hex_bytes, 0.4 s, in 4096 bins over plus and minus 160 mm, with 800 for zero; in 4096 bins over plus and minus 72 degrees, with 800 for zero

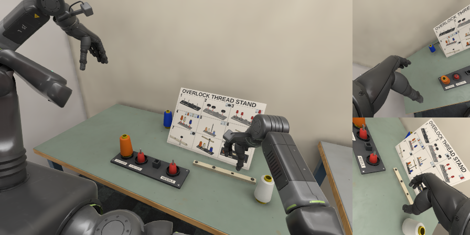R 210 447 518, -1 100 0, -20 0 98, 59, tips 15 10 125, 23 84 125, 6 84 126, -10 40 66, -21 39 59. L -297 154 697, 0 100 0, -32 0 -95, 96, tips 15 12 123, 21 -106 124, 4 -106 125, -13 -107 122, -28 -104 102. Base. Camera 1333, 1 47 88, 100 -1 0

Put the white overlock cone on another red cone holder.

46A5A584880080080062E8008008008008008008008008008008008008008008008007FC802800800800000800800800800800800800800800800800800800800800800800800
